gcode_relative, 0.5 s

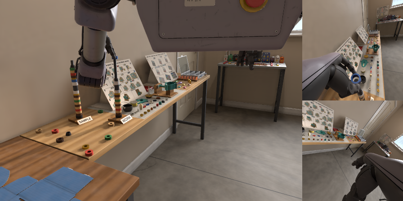R 465 -290 305, 0 0 -100, 100 0 0, 96, tips 15 -12 123, 26 105 124, 5 106 125, -16 106 122, -40 102 103. L 614 311 342, 3 -38 -93, -98 -18 4, 15, tips 16 -25 124, 22 -66 126, 5 -44 66, -12 -42 59, -27 -39 53. Base. Camera -470 116 445, 95 1 -30, 0 -100 -2

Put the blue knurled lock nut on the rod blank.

T2 G91 G1 X0.5 Y0.2 Z-45.3 A0.0 B0.0 C0.0 S0.0
